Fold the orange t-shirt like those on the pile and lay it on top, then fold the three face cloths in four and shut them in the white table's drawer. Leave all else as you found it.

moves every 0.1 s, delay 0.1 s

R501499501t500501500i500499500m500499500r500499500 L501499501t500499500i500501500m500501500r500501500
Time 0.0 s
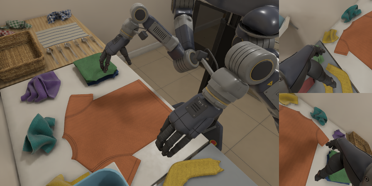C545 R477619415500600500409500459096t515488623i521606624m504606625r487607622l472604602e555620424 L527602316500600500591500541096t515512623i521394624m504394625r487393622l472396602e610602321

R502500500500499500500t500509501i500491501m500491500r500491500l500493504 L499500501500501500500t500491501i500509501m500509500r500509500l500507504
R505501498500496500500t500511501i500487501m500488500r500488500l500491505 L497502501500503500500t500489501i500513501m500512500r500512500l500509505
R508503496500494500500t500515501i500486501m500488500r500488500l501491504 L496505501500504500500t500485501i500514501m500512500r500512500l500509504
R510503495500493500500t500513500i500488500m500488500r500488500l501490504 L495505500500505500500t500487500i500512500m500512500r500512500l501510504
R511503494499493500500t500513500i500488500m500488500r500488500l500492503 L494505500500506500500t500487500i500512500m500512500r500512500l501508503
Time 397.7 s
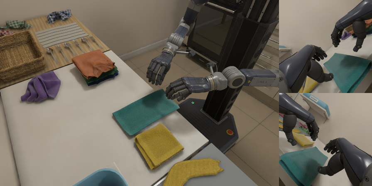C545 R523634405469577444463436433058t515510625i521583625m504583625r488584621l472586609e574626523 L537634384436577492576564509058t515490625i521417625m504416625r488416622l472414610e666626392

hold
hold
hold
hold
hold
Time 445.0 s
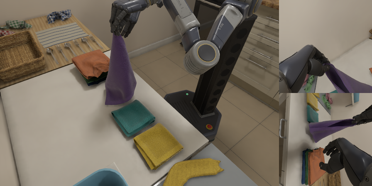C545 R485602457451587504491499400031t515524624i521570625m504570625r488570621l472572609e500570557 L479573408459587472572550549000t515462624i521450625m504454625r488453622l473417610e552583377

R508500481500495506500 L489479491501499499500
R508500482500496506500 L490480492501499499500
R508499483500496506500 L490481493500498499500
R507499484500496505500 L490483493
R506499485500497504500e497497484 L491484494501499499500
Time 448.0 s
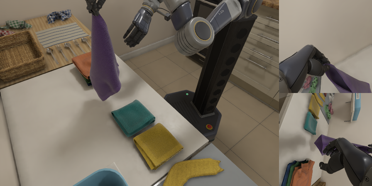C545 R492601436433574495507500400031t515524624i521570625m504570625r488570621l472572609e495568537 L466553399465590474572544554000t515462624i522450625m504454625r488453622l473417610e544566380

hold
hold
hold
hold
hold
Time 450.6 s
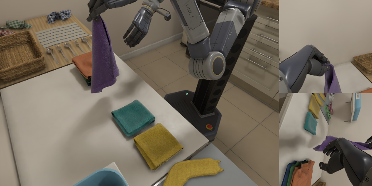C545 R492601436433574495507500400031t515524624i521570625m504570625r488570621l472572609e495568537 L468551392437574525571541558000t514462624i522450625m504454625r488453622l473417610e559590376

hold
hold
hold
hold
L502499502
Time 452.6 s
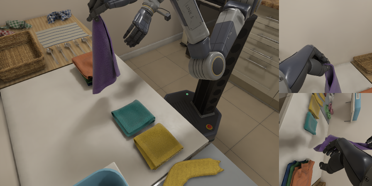C545 R492601436433574495507500400031t515524624i521570625m504570625r488570621l472572609e495568537 L468551393437574525571541558000t514462624i522450625m504454625r488453622l473417610e559590376

hold
hold
hold
hold
hold
Le505494493
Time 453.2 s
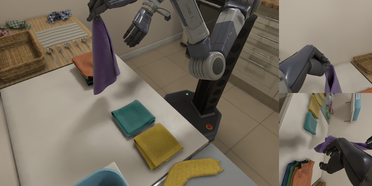C545 R492601436433574495507500400031t515524624i521570625m504570625r488570621l472572609e495568537 L468551393437574525571541558000t514462624i522450625m504454625r488453622l473417610e559590376

Le512487485
Le515483482
Le516482482
R501500500 Le514484485
R502499498 L501499501500498500500
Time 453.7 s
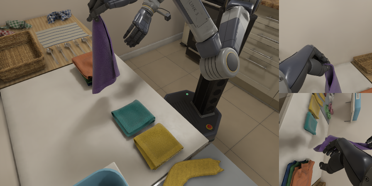C545 R492601436433574495507500400031t515524624i521570625m504570625r488570621l472572609e495568537 L468551393437574525571541558000t514462624i522450625m504454625r488453622l473417610e565583368

R502499496500500501500 L501499501500496500500
R502498494500501502500 L502499501500495500500
R502498493500502503500 L502499501500494500500
R503498490500502503500 L502499500500492500500
R503499488500502503500 L502499500500490500500
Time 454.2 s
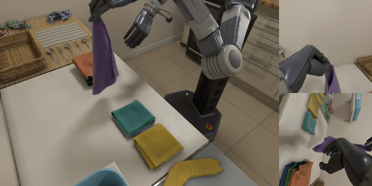C545 R492601433431572497505500400031t515524624i521570625m504570625r488570621l472572609e495568532 L468551392435574519565541564000t514462624i522450625m504454625r488453622l473417610e565581367

R503498487500502504500 L502499500500489500500
R503498486500503504500 L501499500500489500500e491491502
R504498484500503504500e502495476 L501499500500487500500
R504498482500503505500 L502499500500486500500
R504498482500503505500 L502499500500486500500
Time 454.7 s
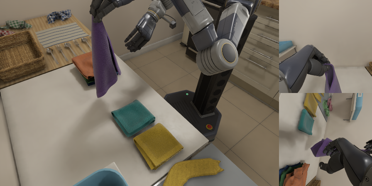C545 R493600424426567501500501400031t515524624i521570625m504570625r488570621l472572609e495567520 L469551391433574505549540577000t514461624i522450625m504454625r488453622l473417610e561577368

R505498481500503505500 L502499499500485500500
R505498481500503505500 L502499500500484500500
R504498480500503505500 L502499500499484500500
R504497480500503505500 L501499500499485499500e485487508
R505497481500503505500e511494473 L501499500500485499500
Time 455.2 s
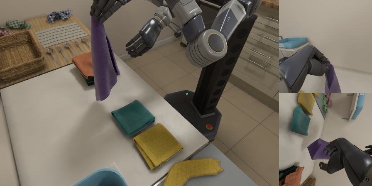C545 R495599413420560506493501400031t515524624i521570625m504570625r488570621l472572609e499566505 L469551389434574485525541588000t515461624i522450626m504454625r488453622l473417610e553572373

R504497481500503506500 L501499500500484500500
R504498481500503506500 L501499500500485500500
R504499482500503505500 L501499501500486500500e488485509
R504498483500503504500 L500499502500487500500e495462501
R504497484500503504500 L501499501500487500500e505436495
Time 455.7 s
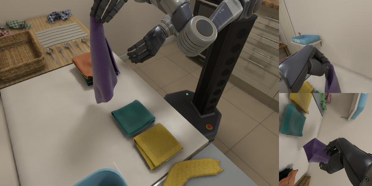C545 R497598402415552512487501401031t515524624i521570625m504570625r488570621l472572609e506564491 L470552388441574467500540591000t515461624i522450626m504454625r488453622l473417610e545565378

R504498486500502504500 L503499498500488500500e507434500
R503498488500502504500 L503498498500489500500e503451508
R502498489500502503500 L501498500500491500500e499466512
R502499491500501503500 L500499501500492499500e498474513
R502499492500501502500 L500499501501493499500e498480512
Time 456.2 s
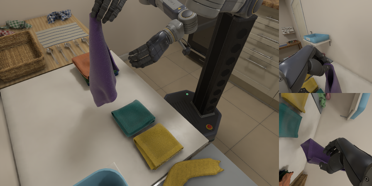C545 R498597394413546516482501402031t515524624i521570625m504570625r488570621l472572609e513564482 L470551386449573455481541589000t515461624i522450626m504454625r488453622l473417610e547536380

R502498494499501502500 L501499501501495500500e498486509
R502498496 L501499501500497500500
hold
R501500501500500500500 L501499502
hold
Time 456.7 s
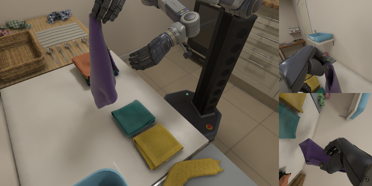C545 R498597391412544517481500402031t515524624i521570625m504570625r488570621l472572609e516564479 L470551385453574452475541588000t515461624i522450626m504454625r488453622l473417610e546530384

hold
hold
hold
hold
hold
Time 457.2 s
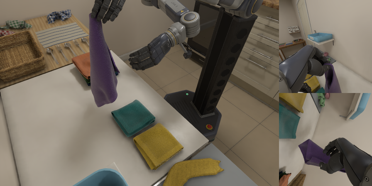C545 R498597391412544517481500402031t515524624i521570625m504570625r488570621l472572609e516564479 L470551385453574452475541588000t515461624i522450626m504454625r488453622l473417610e546530384

hold
hold
hold
hold
hold
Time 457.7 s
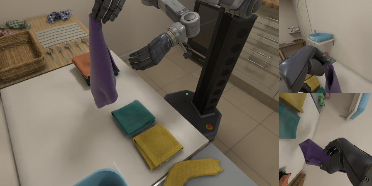C545 R498597391412544517481500402031t515524624i521570625m504570625r488570621l472572609e516564479 L470551385453574452475541588000t515461624i522450626m504454625r488453622l473417610e546530384

hold
hold
hold
hold
hold
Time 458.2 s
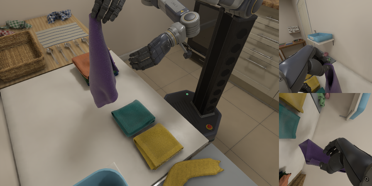C545 R498597391412544517481500402031t515524624i521570625m504570625r488570621l472572609e516564479 L470551385453574452475541588000t515461624i522450626m504454625r488453622l473417610e546530384

hold
hold
hold
hold
hold
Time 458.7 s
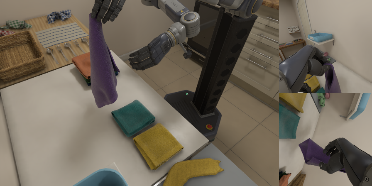C545 R498597391412544517481500402031t515524624i521570625m504570625r488570621l472572609e516564479 L470551385453574452475541588000t515461624i522450626m504454625r488453622l473417610e546530384

hold
hold
hold
hold
R498500500502501500500
R496501499503501499500
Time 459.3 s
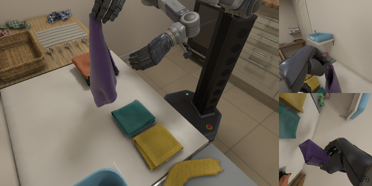C545 R498597391412544517481500402031t515524624i521570625m504570625r488570621l472572609e516564479 L470551385453574452475541588000t515461624i522450626m504454625r488453622l473417610e546530384

R495502498504501499500 L501499501
R493503498506502499500
R491504498507503498500
R490504498508503498500
R489505498509503498500
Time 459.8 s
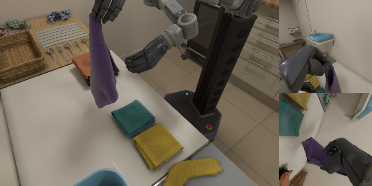C545 R494599390414544525478510403031t515524624i521570625m504570625r488570621l472572609e519563476 L470551385453574452475541588000t515461624i522450626m504454625r488453622l473417610e546530384

R489506498509503498500
R488507500506502499500
R487508503504501499500
R486508507
R486507511
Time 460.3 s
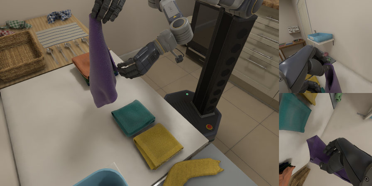C545 R488603389416543535474524407031t515524624i521570625m504570625r488570621l472572609e523564472 L470551385453574452475541588000t515461624i522450626m504454625r488453622l473417610e546530384

R488506513
R491504513
R493503512
R494502511e491499509
R496501509e493497507
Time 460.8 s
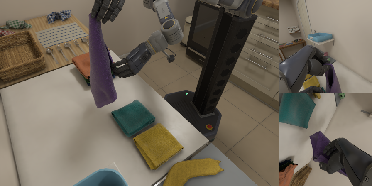C545 R481606395416543535474524407031t515524624i521570625m504570625r488570621l472572609e517566477 L470551385453574452475541588000t515461624i522450626m504454625r488453622l473417610e546530384

R497500508
hold
hold
hold
hold
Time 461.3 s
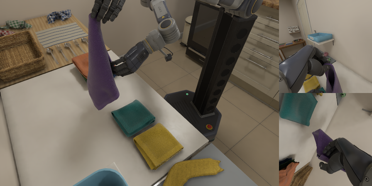C545 R480607398416543535474524407031t515524624i521570625m504570625r488570621l472572609e515566480 L470551385453574452475541588000t515461624i522450626m504454625r488453622l473417610e546530384

hold
hold
hold
hold
hold
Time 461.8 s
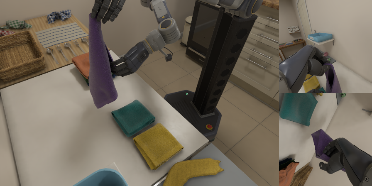C545 R480607398416543535474524407031t515524624i521570625m504570625r488570621l472572609e515566480 L470551385453574452475541588000t515461624i522450626m504454625r488453622l473417610e546530384

hold
hold
hold
hold
hold
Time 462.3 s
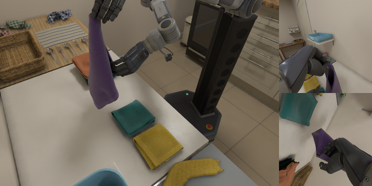C545 R480607398416543535474524407031t515524624i521570625m504570625r488570621l472572609e515566480 L470551385453574452475541588000t515461624i522450626m504454625r488453622l473417610e546530384

hold
hold
hold
hold
hold
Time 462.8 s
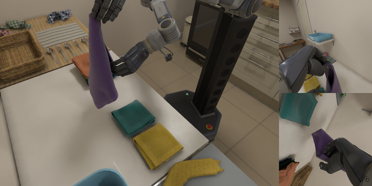C545 R480607398416543535474524407031t515524624i521570625m504570625r488570621l472572609e515566480 L470551385453574452475541588000t515461624i522450626m504454625r488453622l473417610e546530384

hold
hold
hold
hold
hold
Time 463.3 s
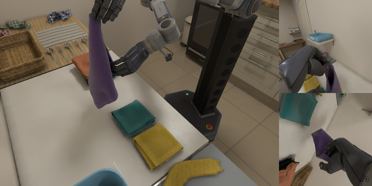C545 R480607398416543535474524407031t515524624i521570625m504570625r488570621l472572609e515566480 L470551385453574452475541588000t515461624i522450626m504454625r488453622l473417610e546530384

hold
hold
R501499502498500501500
R502499503496499501500
R502499504495498501500
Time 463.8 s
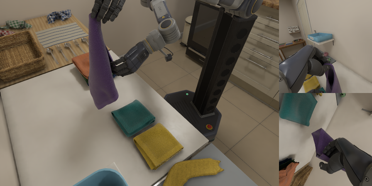C545 R480607398416543534474523406031t515524624i521570625m504570625r488570621l472572609e515566480 L470551385453574452475541588000t515461624i522450626m504454625r488453622l473417610e546530384

R502499505495497501500
R501499506495497502500
R500499506494497502500
R499498506495497501500
R498497507
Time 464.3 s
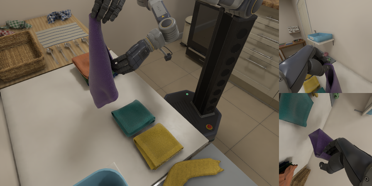C545 R480607399414543526478513403031t515524624i521570625m504570625r488570621l472572609e510567486 L470551385453574452475541588000t515461624i522450626m504454625r488453622l473417610e546530384

R496497507499500500500
R496497507
hold
R500498502
hold
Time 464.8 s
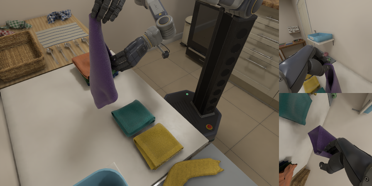C545 R478606402413544523479511403031t515524624i521570625m504570625r488570621l472572609e507567490 L470551385453574452475541588000t515461624i522450626m504454625r488453622l473417610e546530384

hold
hold
hold
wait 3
R500499501t500502500i500499500m500498500r500498500l500497500
R500500500t500504500i500496500m500496500r500496500l500495500
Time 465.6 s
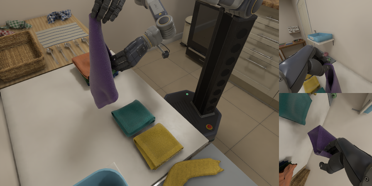C545 R478606402413544524479511403031t515524624i521570625m504570625r488570621l472572609e507567490 L470551385453574452475541588000t515461624i522450626m504454625r488453622l473417610e546530384

R500500499t500504500r500496500l500495500
R501499499t500504500i500496500m500496500r500496500l500494500
R501499499t500503500i500496500m500496500r500496500l500494500
R500499499t500503500i500496500m500496500r500496500l501494500
R500500499t500503500i500496500m500496500r500496500l501494500
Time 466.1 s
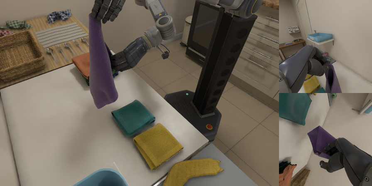C545 R478606401413544524479511403021t515529624i521565625m504565625r488565621l472564609e508567489 L470551385453574452475541588000t515461624i522450626m504454625r488453622l473417610e546530384

R500500499t499503500i500496500m500496500r500496500l500494500
Rt499504500i500496500m500496500r500496500l500494500
R500499500t500504500i500496500m500496500r500496500l500494500
Rt500504500i500496500m500496500r500495500l500494500
Rt500504500i500496500m500496500r500495500l500494500
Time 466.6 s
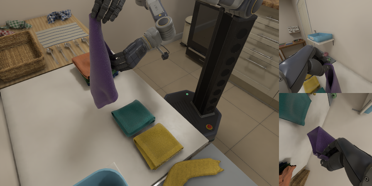C545 R477606400413544524479511403010t515534624i521558625m504559625r488559621l472555610e508567488 L470551385453574452475541588000t515461624i522450626m504454625r488453622l473417610e546530384

R501499501t500504500i500495500m500496500r500495500
Rt500504500i500495500m500496500r500495500
Rt500504500i500495500m500495500r500495500
Rt500506500i500494499m500495500r500495500
Rt500507500i500493499m500495500r500496500
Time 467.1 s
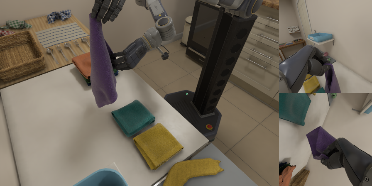C545 R477606400413544523479511403001t515537625i521554626m504553625r488551622l472549610e508567488 L470551385453574452475541588000t515461624i522450626m504454625r488453622l473417610e546530384

Rt500505499i500496499m500498499
Rt502522492i499486495m501493497
Rt505539480i498477489m501488493
Rt507549470i497471485m501484491
hold
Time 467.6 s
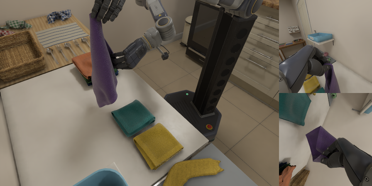C545 R477606400413544524479511403000t515537626i521552626m504552626r488547622l472549610e508567488 L470551385453574452475541588000t515461624i522450626m504454625r488453622l473417610e546530384

hold
hold
hold
hold
hold
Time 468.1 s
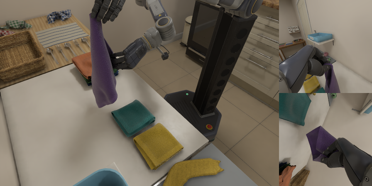C545 R477606400413544524479511403000t516538625i521553626m506552626r488547622l472549610e508567488 L470551385453574452475541588000t515461624i522450626m504454625r488453622l473417610e546530384

hold
hold
hold
hold
R503498503499499499500 L501499501500503500500
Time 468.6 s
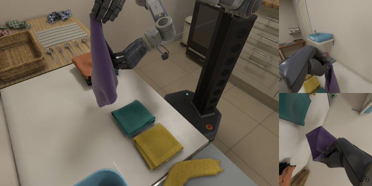C545 R477606400413544524479511403000t516538625i521553626m506552626r488547622l472549610e508567488 L470551385453574452475541588000t515461624i522450626m504454625r488453622l473417610e546530384

R506498505499497498500 L500499500500507499500
R507497506500497497500 L500499500500509498500e508507488
R507497506500497497500 L501500500501510498500
R507497506500497497500 L500501499501511497500e510510486
R508497506500497496500 L500501499501511497500
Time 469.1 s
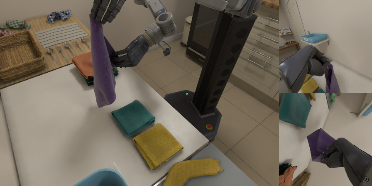C545 R480605402414548519484511402000t516538625i521553626m506552626r488547622l472549610e506567491 L470552385448576461490540591000t515461624i522450626m504454625r488453622l473417610e550532379

R508497506499497496500 L500500500501512498500e511510487
R508497506499496496500e494495509 L500500500500512498500
R509497506500496496500e495496509 L499501499500513497500e512512487
R509496507500496496500 L499500499501513497500
R509496507500496495500 L500501499501514497500
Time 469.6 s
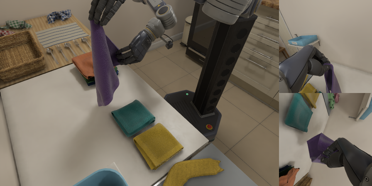C545 R485604404417554513492511401000t516538625i521553626m506552626r488547622l472549610e503565496 L469553384445580474514539591000t515461624i522450626m504454625r488453622l473417610e556537371

R509496507499496495500 L500501499499514497500e513514488
R510496507499496495500 L499502499499515497500
R510496507500496495500 L499502499499515496500
R510494507500496495500 L499502500499515496500
R510494507499496495500 L499502500499516497500
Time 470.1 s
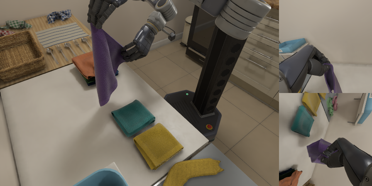C545 R490603407422562506501511401000t516538625i521553626m506552626r488547622l472549610e501566502 L468554384446583488541538583000t514461624i522450626m504453625r488453622l473417610e565543364

R510494507499495495500 L499503500499516497500e517508491
R510494507500495495500 L499503499499516496500
R510494508500495495500 L499503499498517496500
R510494508499495494500 L499504500498517497500
R510494507499495494500 L499504500497517497500
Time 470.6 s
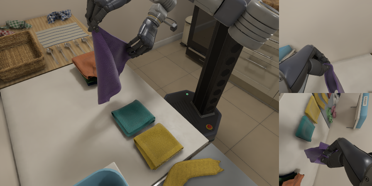C545 R496600410428570498512509401000t516538625i521553626m506552626r488547622l472549610e498565507 L467557383451587503567536565000t514460624i522450626m504453625r488453622l473417610e573548360

R510493507500495494500 L499504500497517497500e510507496
R509493507500495494500 L500504500497517497500
R510493507499495494500 L500504501497518497500
R510493507499495494500e497497510 L500504501497518498500
R510492507500495495500e497495509 L500505501496518498500
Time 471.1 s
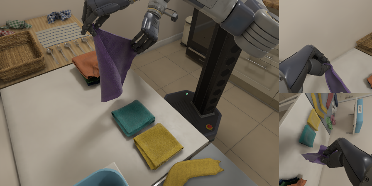C545 R501597413437577491522506403000t516538625i521553626m506552626r488547622l472549610e497566513 L467560383459590513586534537000t514460624i522450626m504453625r488453622l473417610e578552358

R509492506500495495500 L500505501496517498500
R509492506500495494500 L500505502496517499500
R509492506499495494500 L500505502496518499500
R509492506499495494500 L500505502495518499500e493506502
R508493506500495495500 L500506502495517499500
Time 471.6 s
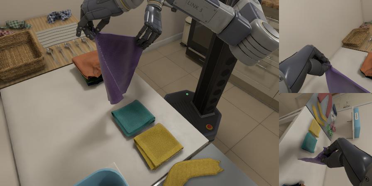C545 R506593415447583484532502405000t516538625i521553626m506552626r488547622l472549610e496565517 L466563383467592519594533504000t514460624i522450625m504453625r488453622l473417610e577559358

R508492506500496495500 L500506502496516500500
R508492505499496495500 L501505503496517500500
R508492505499495495500 L501505502495517500500
R507492505500495495500 L501506503495516501500
R507492505500496495500 L502506503496515501500
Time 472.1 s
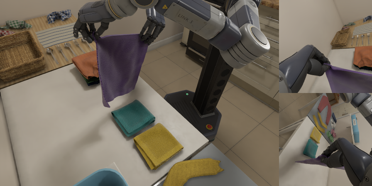C545 R510589417456588480540499408000t516538625i521553626m506552626r488548622l472549610e495566520 L466566384473594521591532475000t514460624i522450625m504453625r488453622l473417610e572562360

R507492505499496495500 L502505503496515500500
R506493505499496495500 L502505502496515500500
R506493504500496495500 L501505503496514501500e490498505
R506493504500496495500 L501505503497513502500
R506493504499496496500 L502505503497513502500
